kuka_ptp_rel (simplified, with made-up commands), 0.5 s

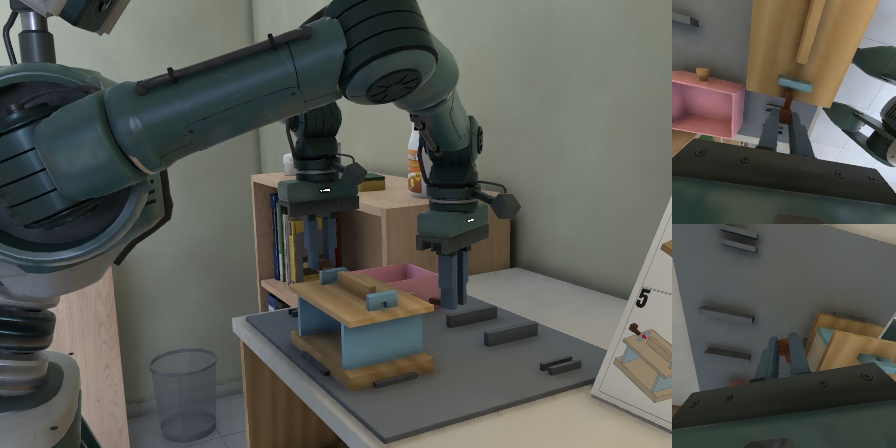R joints 111 20 -122 83 -66 69 110, 516 -103 89, 0 1 -100, -84 -55 -1, 15. L joints 106 27 -102 112 -79 80 2, 381 58 120, 0 0 -100, -99 -14 0, 15. Torso joints 427. Base. Camera 122 -857 347, 29 94 -18, 95 -30 -4

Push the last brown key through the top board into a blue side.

R: PTP_REL {A1 12.66, A2 13.90, A3 -3.74, A4 22.16, A5 -0.15, A6 0.45, A7 21.83}
R: GRIP(0.2)
L: PTP_REL {A1 -0.09, A2 0.00, A3 -0.06, A4 -0.08, A5 -0.07, A6 -0.05, A7 -0.07}
L: GRIP(0.0)
